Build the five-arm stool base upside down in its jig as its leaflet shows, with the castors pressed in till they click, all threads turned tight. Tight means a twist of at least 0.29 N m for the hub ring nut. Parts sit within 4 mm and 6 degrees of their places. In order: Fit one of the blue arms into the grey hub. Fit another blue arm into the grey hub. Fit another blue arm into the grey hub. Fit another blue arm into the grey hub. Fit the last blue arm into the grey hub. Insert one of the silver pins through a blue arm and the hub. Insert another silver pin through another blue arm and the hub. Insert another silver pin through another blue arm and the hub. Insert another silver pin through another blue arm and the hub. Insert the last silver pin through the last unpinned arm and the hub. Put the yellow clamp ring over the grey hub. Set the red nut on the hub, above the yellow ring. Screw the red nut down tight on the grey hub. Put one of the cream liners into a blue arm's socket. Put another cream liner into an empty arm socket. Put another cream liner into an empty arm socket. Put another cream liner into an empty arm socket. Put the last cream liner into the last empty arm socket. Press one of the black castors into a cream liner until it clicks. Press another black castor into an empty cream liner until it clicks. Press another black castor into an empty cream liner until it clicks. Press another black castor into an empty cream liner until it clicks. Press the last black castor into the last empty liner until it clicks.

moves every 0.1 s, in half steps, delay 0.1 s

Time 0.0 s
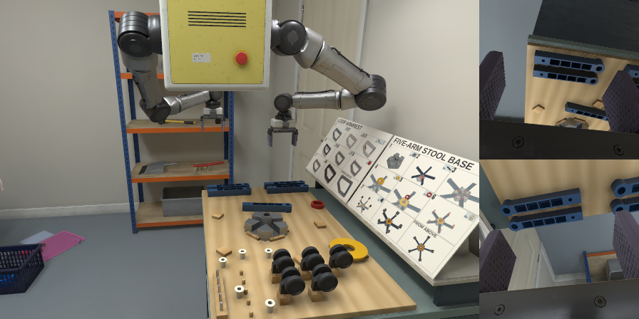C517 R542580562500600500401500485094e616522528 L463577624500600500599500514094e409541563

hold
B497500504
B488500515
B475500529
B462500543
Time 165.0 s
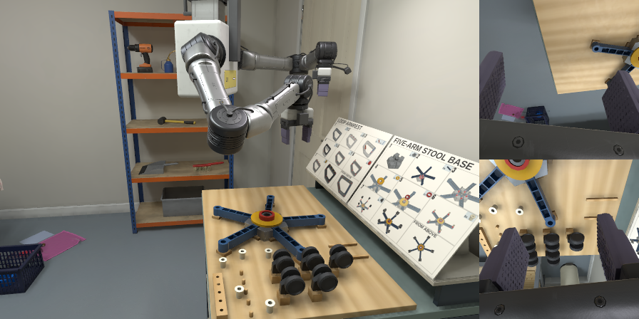C517 R546559497502600501591498541066e492535439 L587529584500600500480500402094e575497664

R528456481496448501500e531434479
R526454482498450501500e524434479
R524454479499454503500e521432481
R521454478497456502500e514436481
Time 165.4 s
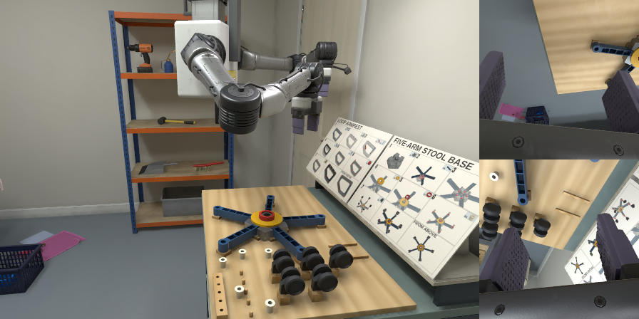C517 R552549493501600499568500573066e498520435 L587529584500600500480500402094e575497664

R517456479498460501500e509440484
R514456478499464503500e504442485
R514460478501468502500e501446487
R511462481500470500500e497452488
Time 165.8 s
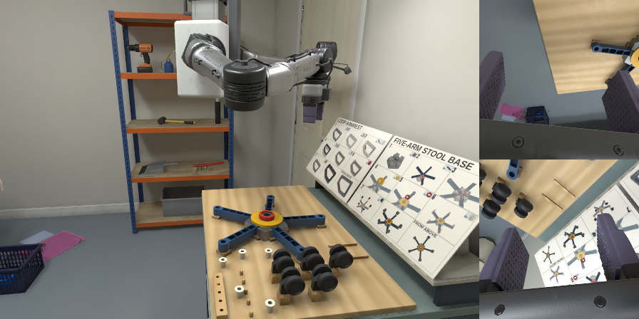C517 R556539488500600499544501590066e500507432 L587529584500600500480500402094e575497664

R508466483500474500500e496458491
R507468486501478502500e498464494
R505474487503482501500e493470493
R504480488502486499500e495476496
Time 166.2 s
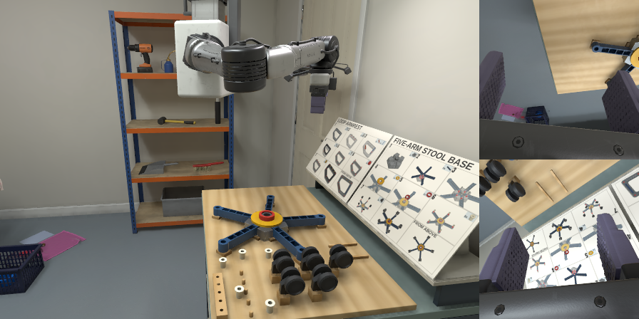C517 R558532485500600499527501596066e499499430 L587529584500600500480500402094e574497664

R502486492500490500500e499482498
R502490496500494500500
R501494497
hold
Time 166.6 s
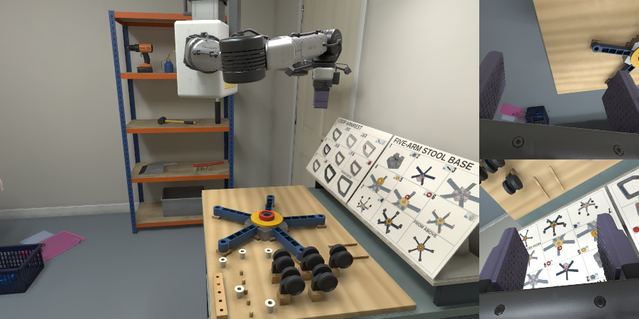C517 R559529483500600500520500598066e498497430 L587529584500600500480500402094e575497664

hold
hold
R495512496500500500470
R489528491
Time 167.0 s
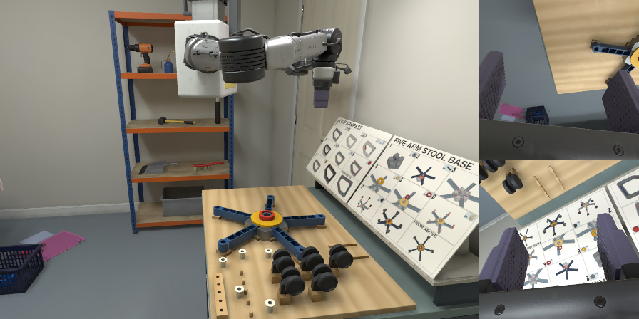C517 R558530483500600500520500598066e497497429 L587529584500600500480500402094e575497664

R479552483
R470574477
R466588475
R465594473
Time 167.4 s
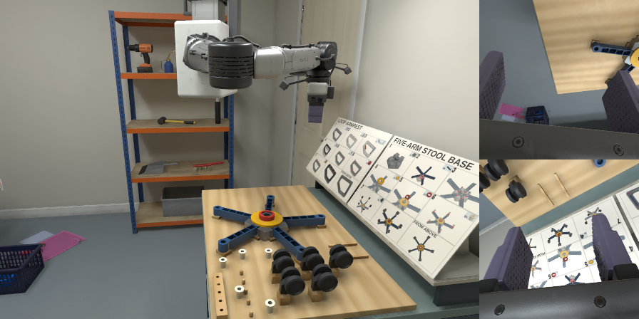C517 R552545478500600500520500598049e489501427 L587529584500600500480500402094e575497664

R464594471
R464596471
R465594473
R467594472e469510497
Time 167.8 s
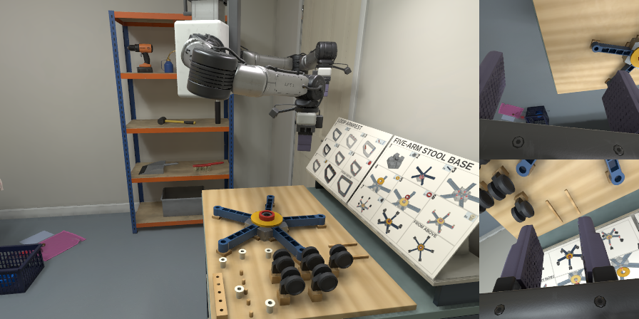C517 R545566472500600500520500598036e479506425 L587529584500600500480500402094e575497664

R465594470
R465594473
R465596473
R465596473
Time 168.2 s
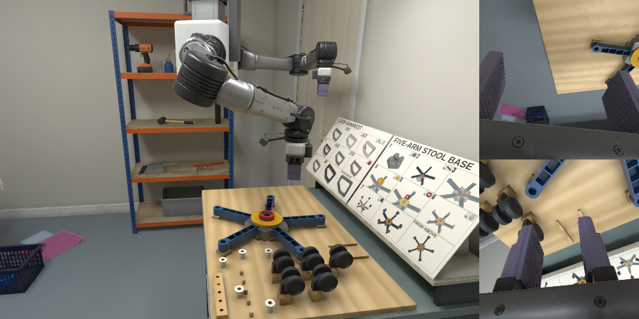C517 R537587466500600500520500598036e474509425 L587529584500600500480500402094e575497664

R465594473
R465594473
R468596474
R468596474
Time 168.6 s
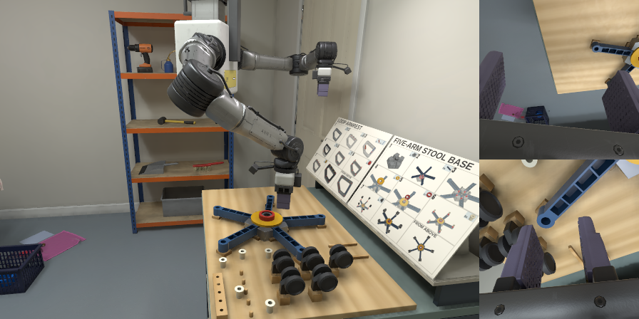C517 R529608460500600500520500598036e472515427 L587529584500600500480500402094e575497664

R466594475e506528508
R469592475
R477576480
R482560488
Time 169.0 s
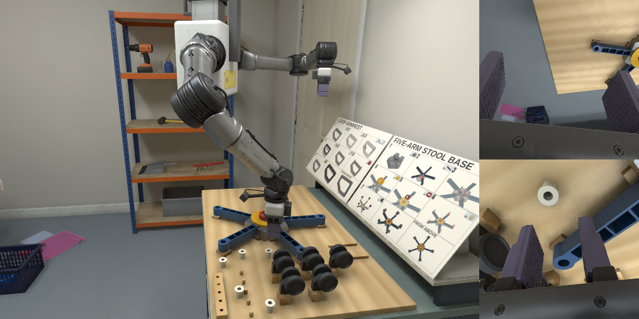C517 R523628455500600500520500598036e473522429 L587529584500600500480500402094e575497664

R490542492
R498526497
hold
R501502502
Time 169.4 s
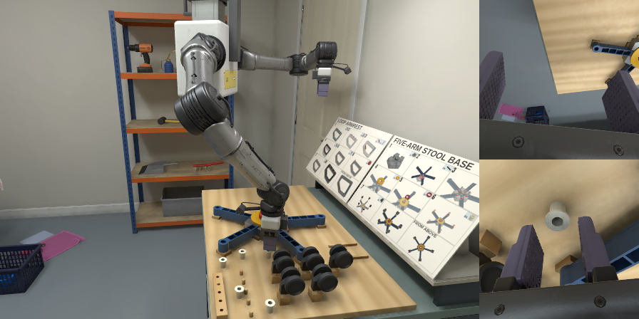C517 R522634454500600500520500598036e474526430 L587529584500600500480500402094e575497664

hold
hold
R499510498
R498520497
R497524499
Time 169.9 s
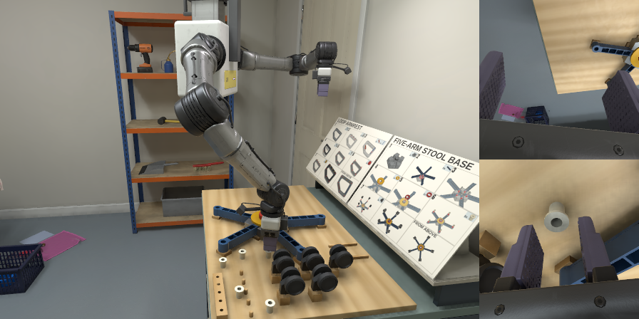C517 R522636454500600500520500598036e475527431 L587529584500600500480500402094e575497664

R498522501
R500514500
hold
hold
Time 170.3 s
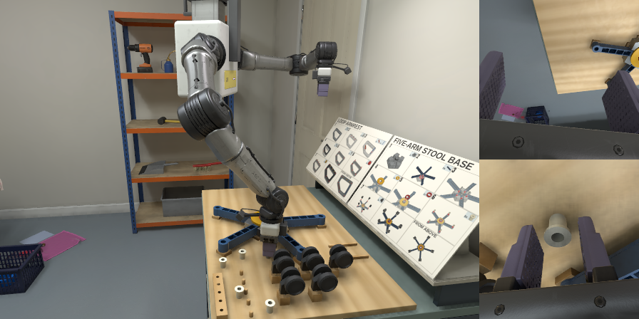C517 R521639454500600500520500598036e475529432 L587529584500600500480500402094e575497664

R500500500
R500500500500500500464
hold
hold
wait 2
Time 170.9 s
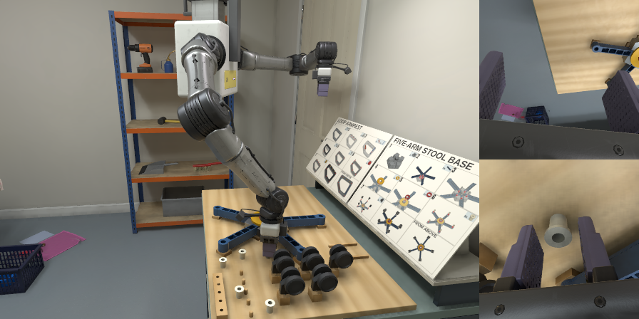C517 R521639454500600500520500598027e475529432 L587529584500600500480500402094e575497664

hold
hold
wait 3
R500496500
R501484502
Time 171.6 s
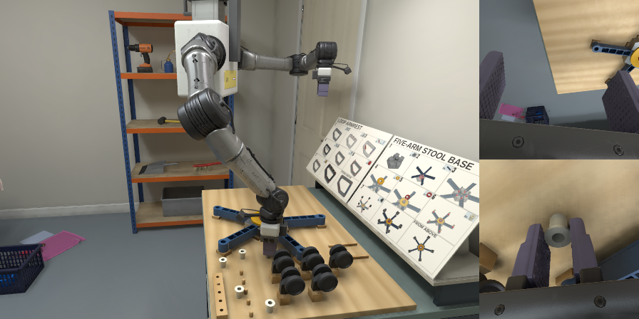C517 R521639454500600500520500598022e475529432 L587529584500600500480500402094e575497664

R505468504
R523450520501500504500
R543440539501500509500
R563448557502500511500
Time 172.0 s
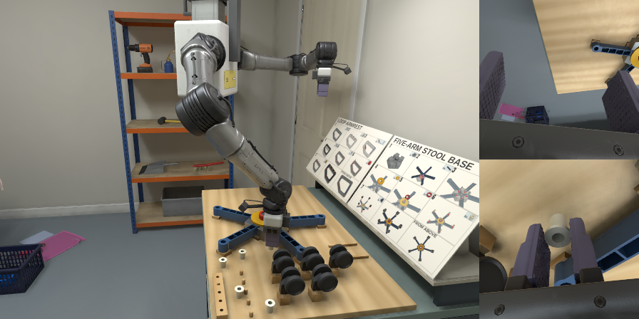C517 R526629458497600500520500598022e476525431 L587529584500600500480500402094e575497664

R573464569503500512500e567514520
R579480574503500515500
R581486573503500515500
R579492574503500515500
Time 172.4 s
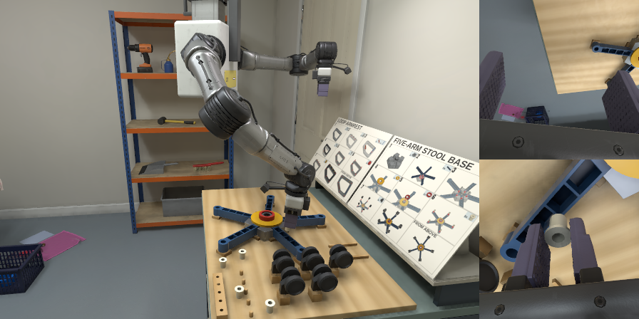C517 R543623473487599503520500598022e492530437 L587529584500600500480500402094e575497664

R579498574503500515500
R582500575505500514500
R584500574503500512500
R581502573502500513500e588520580
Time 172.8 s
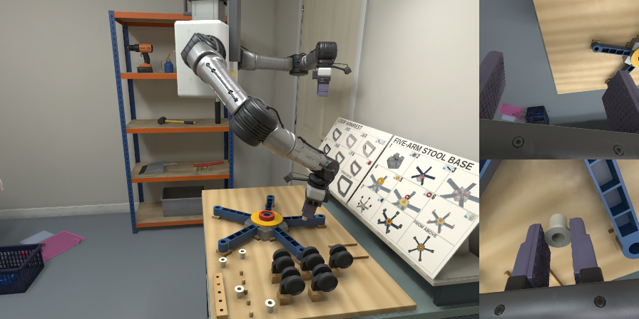C517 R561623489476597505520500598022e511537451 L587529584500600500480500402094e575497664

R578504573502500513500e584516588
R568506561502500511500e569516584
R550510546501500509500
R526516524501500504500
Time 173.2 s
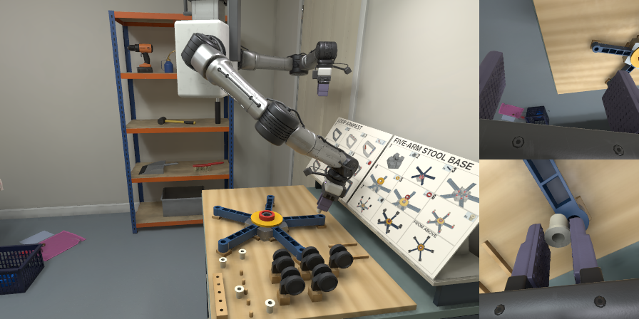C517 R575624503467594507520500598022e526541469 L587529584500600500480500402094e575497664

R508518509
R500514500
R499506498500500500500
hold
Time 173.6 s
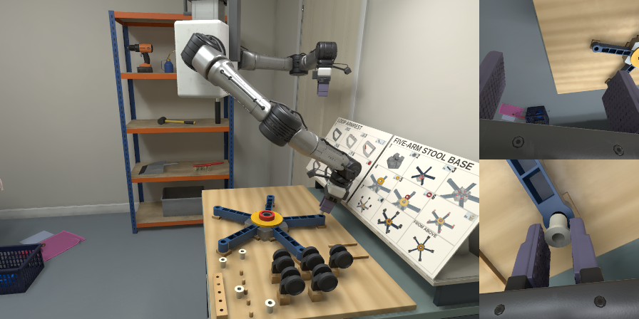C517 R576627504467594507520500598022e527542472 L587529584500600500480500402094e575497664

hold
R499508498
R500516500
R500512500499500496500
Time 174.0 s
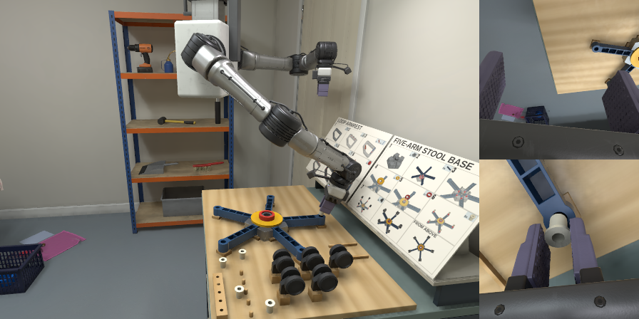C517 R576629504467594507520500598022e527543473 L587529584500600500480500402094e575497664

R501504502497500488500
R499502498495500475500
R497502499493500464500
R494504502493500464500
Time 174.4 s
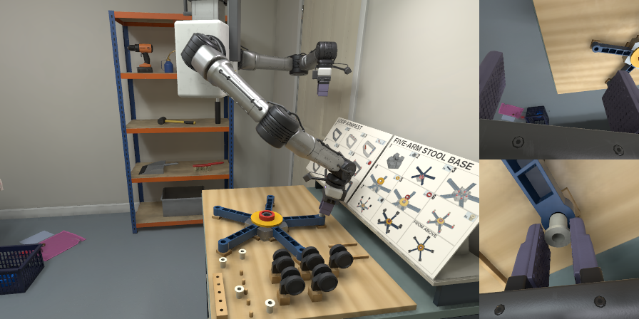C517 R576630504484599503520501598022e523542467 L587529584500600500480500402094e575497664

R494510502494500470500
R496518501497500481500
R496522501499500488500
R498514501
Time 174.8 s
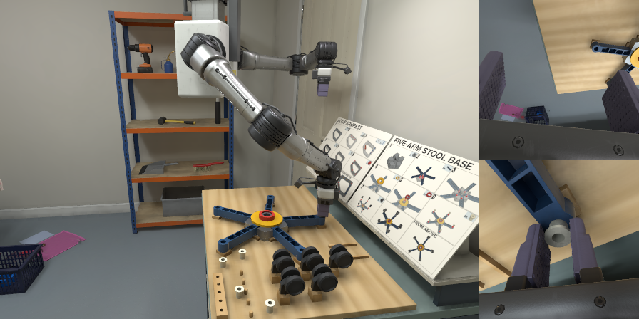C517 R575633504500600500520500598022e518544463 L587529584500600500480500402094e575497664

hold
R500500500
hold
R500500500500500500514
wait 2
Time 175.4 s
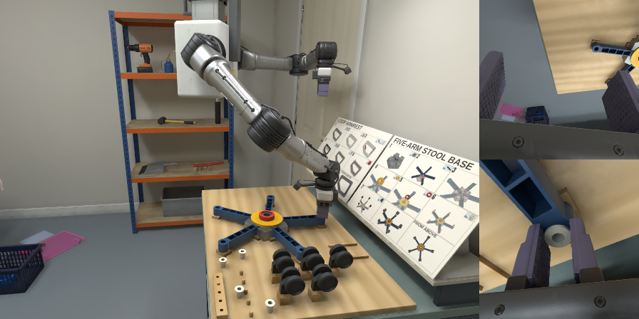C517 R575633504500600500520500598023e518544463 L587529584500600500480500402094e575497664

hold
hold
hold
hold
R496490498e504488492
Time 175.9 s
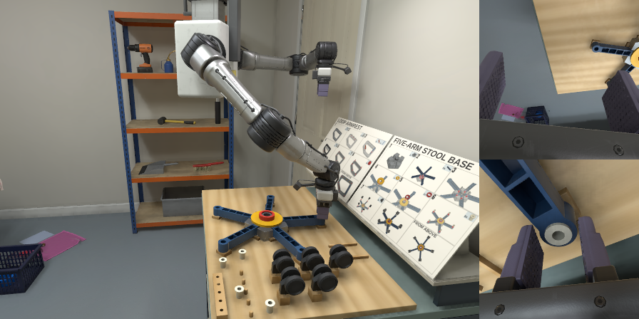C517 R575633504500600500520500598036e518544463 L587529584500600500480500402094e575497664

R487482492e497484481
R464482471
R435490454
R419496444
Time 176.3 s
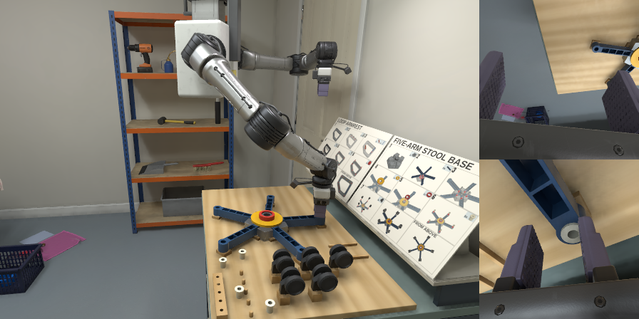C517 R567630498500600500520500598036e513541455 L587529584500600500480500402094e574497664

R416498441
R416498441
R414498440
R415500439e435468450
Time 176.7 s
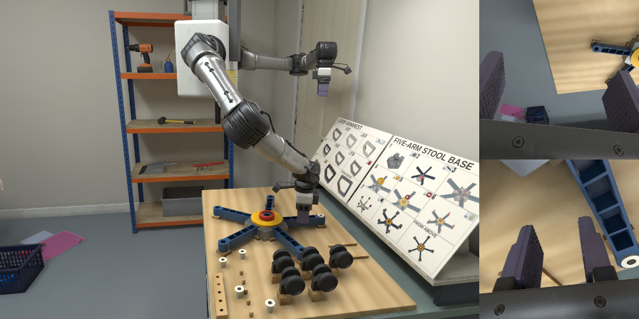C517 R549630486501600500520500598036e497536442 L587529584500600500480500402094e575497664

R415500439
R416498441
R415500442
R415502439
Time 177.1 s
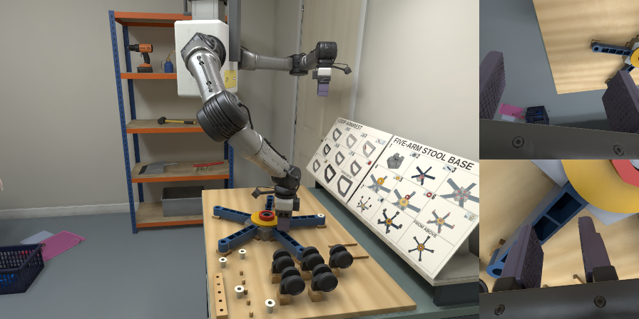C517 R530629473501600500520500598036e483529433 L587529584500600500480500402094e575497664

R415502439
R415500439
R415500442
R415502442
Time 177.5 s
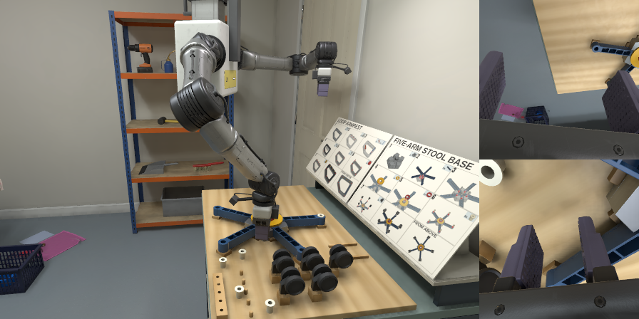C517 R511630459501600500520500598036e469521428 L587529584500600500480500402094e575497664

R415504439
R415504439
R420504443
R433506454
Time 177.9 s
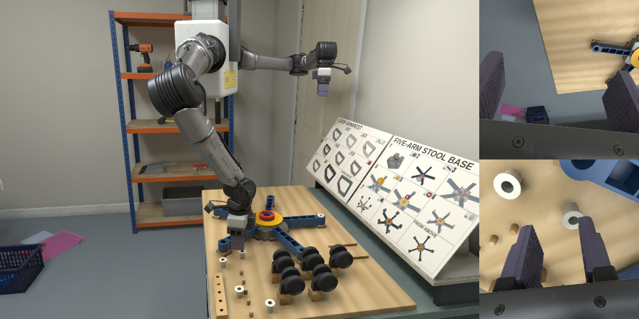C517 R493630446501600500520500598036e458513426 L587529584500600500480500402094e575497664

R450510466
R475514481
R493518493
R501512502
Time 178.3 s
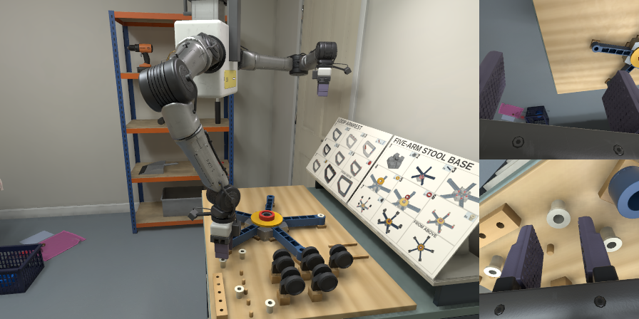C517 R486633441500600500520500598036e456512426 L587529584500600500480500402094e575497664

hold
hold
hold
R500512500
R502522499
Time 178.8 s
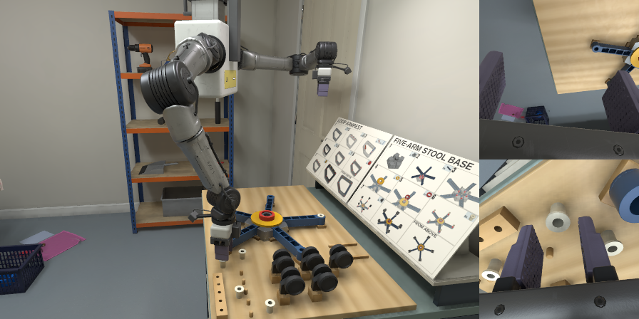C517 R486634442500600500520500598036e457514426 L587529584500600500480500402094e575497664

R500526500e519518504
R499522498e517516503
R502514499
hold
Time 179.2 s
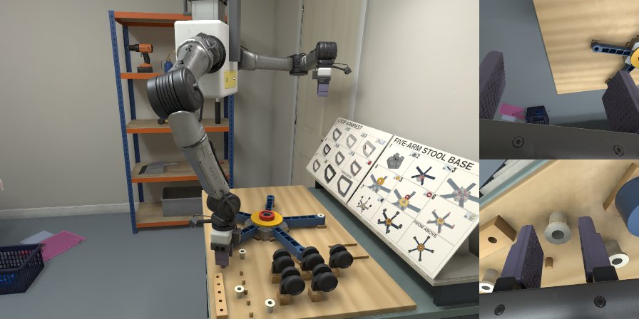C517 R486639441501600500520500598036e460517427 L587529584500600500480500402094e575497664

hold
hold
R500500500500498500464
hold
hold
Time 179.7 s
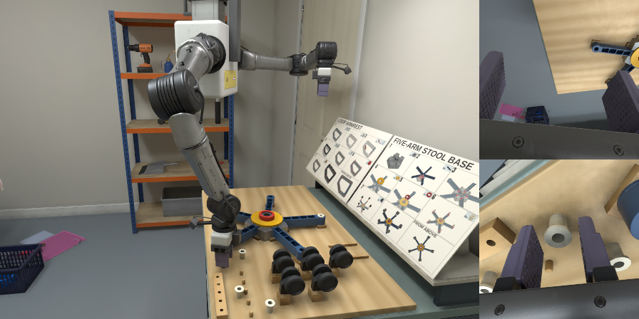C517 R486639442500600500520500598036e460517427 L587529584500600500480500402094e575497664

hold
hold
hold
hold
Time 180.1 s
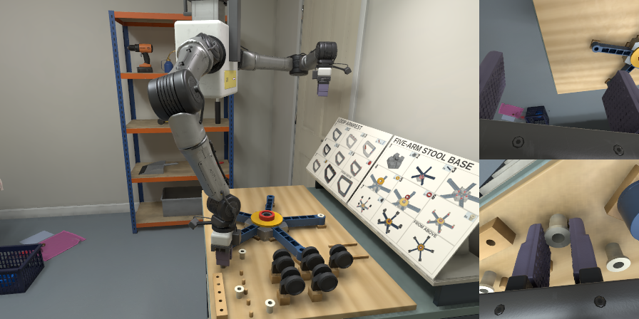C517 R486639442500600500520500598021e460517427 L587529584500600500480500402094e575497664

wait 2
R500498500
R500492500
R499482503499502503500
R500468514501502509500
R502454535505500521500
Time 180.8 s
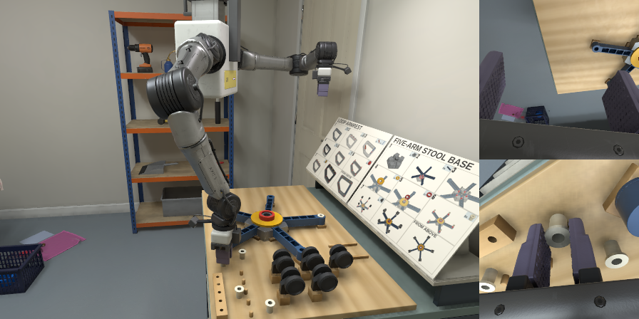C517 R486637442499600500521500598021e459514426 L587529584500600500480500402094e575497664

R503444554507500532500
R502440567509500538500
R500458560506498534500
R501490545505498525500
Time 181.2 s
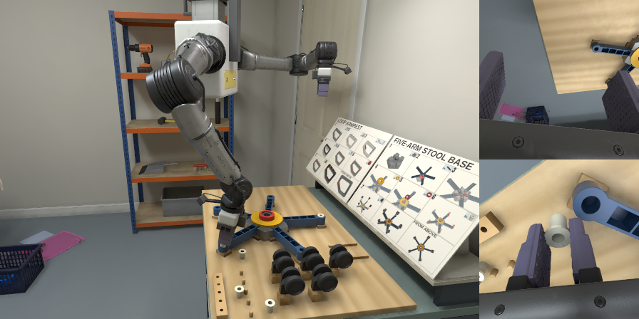C517 R487625454476597505520500598021e461512425 L587529584500600500480500402094e575497664

R502512528504500517500
R501518512
R500514500
R499506498
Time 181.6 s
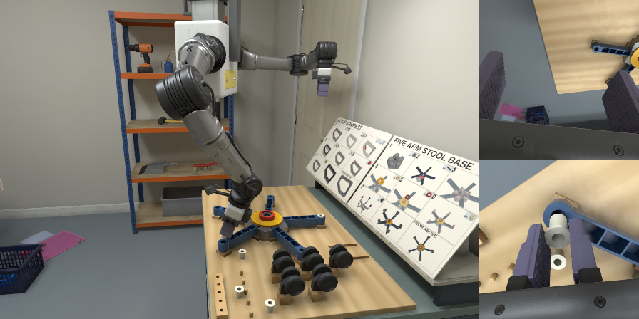C517 R487627459466594507520500598021e465517427 L587529584500600500480500402094e575497664

R500502500
hold
hold
R500510500
R500518500499500498500
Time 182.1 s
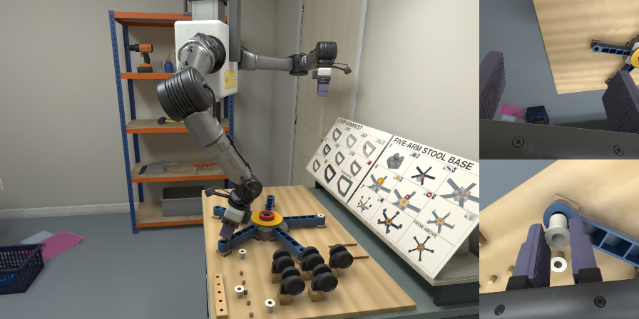C517 R487627459467594507520500598021e466517427 L587529584500600500480500402094e575497664

R500514500498500494500
R499504498498500487500
R499500498495500475500
R496502501494500466500
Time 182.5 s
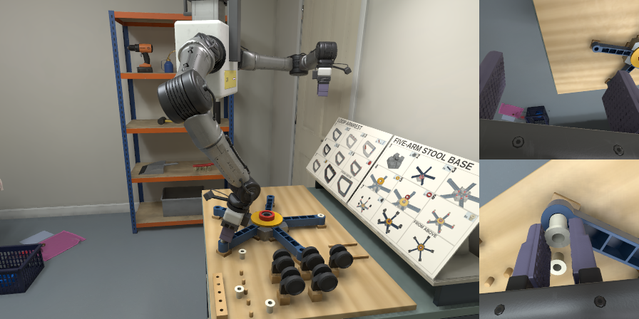C517 R487630459474596505520500598021e463517427 L587529584500600500480500402094e575497664

R496504501493500464500
R496508501494500470500
R497516502497500481500
R498522501498500489500
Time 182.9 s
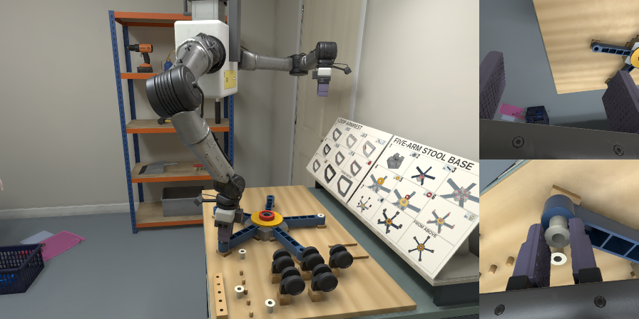C517 R486631459497600501520500598021e458516427 L587529584500600500480500402094e575497664

R500514500
hold
R500500500
hold
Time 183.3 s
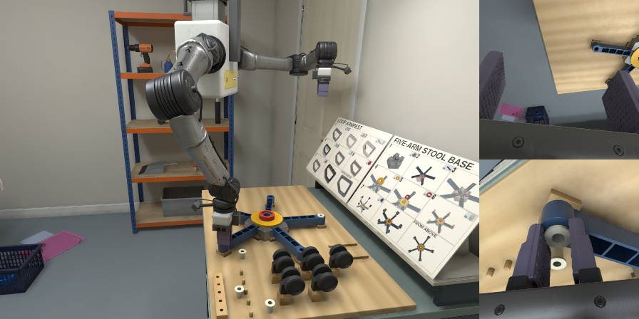C517 R486634459500600500520500598021e458517427 L587529584500600500480500402094e575497664

R498500501502500499515
hold
hold
hold
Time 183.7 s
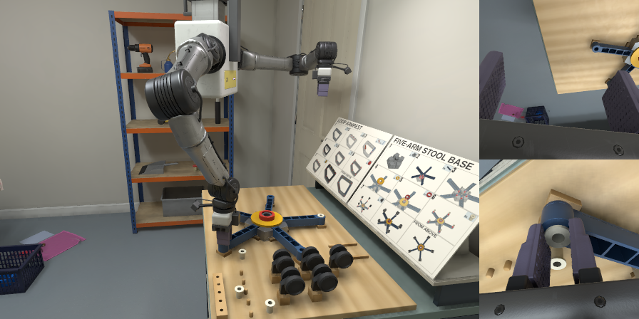C517 R486634459500600500520500598024e458517427 L587529584500600500480500402094e575497664

hold
hold
R502498499
R504490495
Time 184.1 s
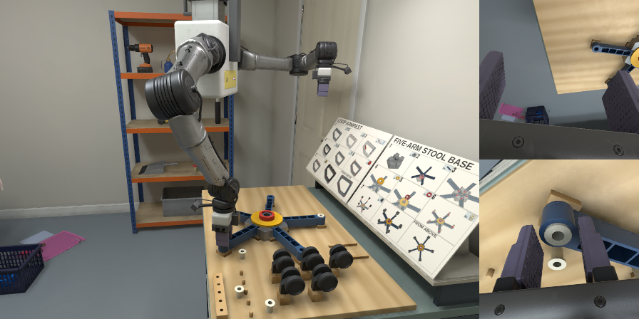C517 R486633459500600500520499598036e458517427 L587529584500600500480500402094e575497664

R509482484500496500500
R523482453498488501500
R539488425498482501500
R550492410500478500500
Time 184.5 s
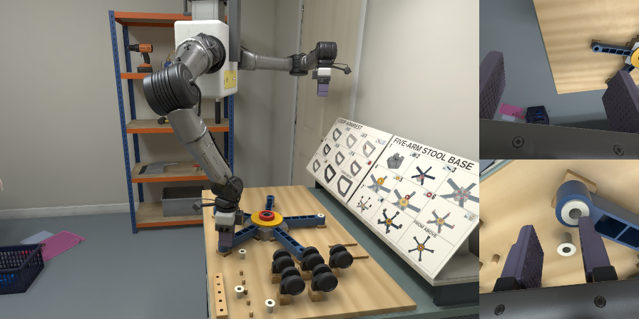C517 R490630450500600500512500599036e458513426 L587529584500600500480500402094e575497664

R551496405500476500500
R550498403500474500500e525492498
R551498405500474500500
R555498403499474498500
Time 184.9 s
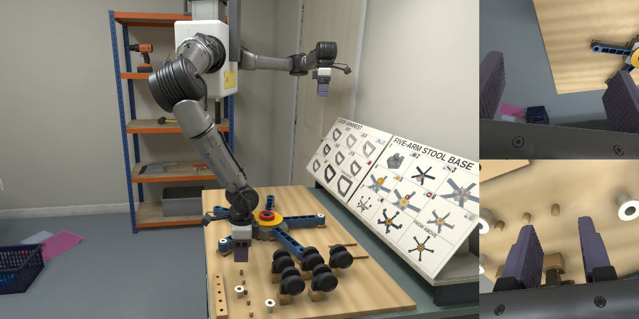C517 R502630429500600500494500600036e463511425 L587529584500600500480500402094e575497664

R551502405500476500500
R550502406500476500500
R551504408500476500500
R543508420500478500500
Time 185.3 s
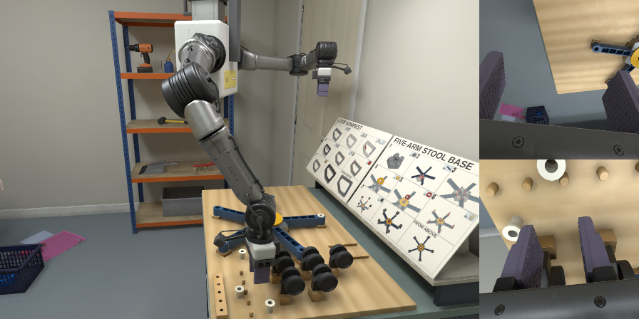C517 R513630408500600500476500597036e470516427 L587529584500600500480500402094e575497664

R531512443500484500500
R516516470497490499500
R505520489
R499514498
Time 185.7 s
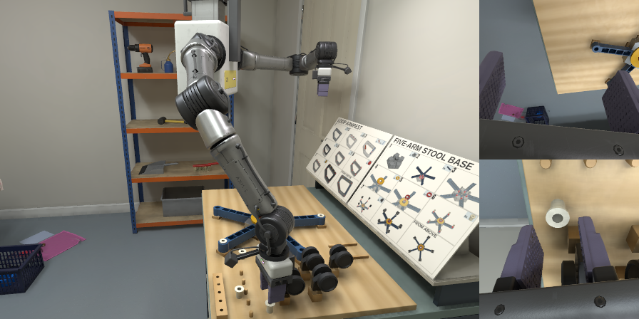C517 R517633400500600500468500595036e476523430 L587529584500600500480500402094e575497664

hold
R500500500500500500500
hold
hold
R500510500
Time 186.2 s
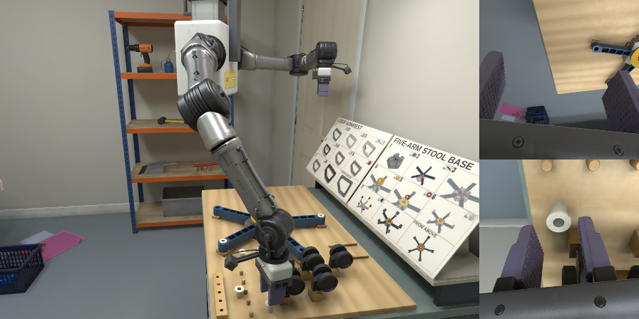C517 R517634400500600500468500595036e476523430 L587529584500600500480500402094e575497664

R500522500
R501526502
R500524500
R499514498
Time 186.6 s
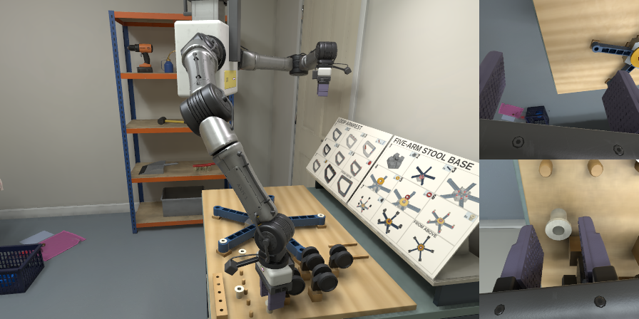C517 R517638400500600500468500595036e478528432 L587529584500600500480500402094e575497664

hold
R500500500
hold
R498500501500500500464
hold
R500500500
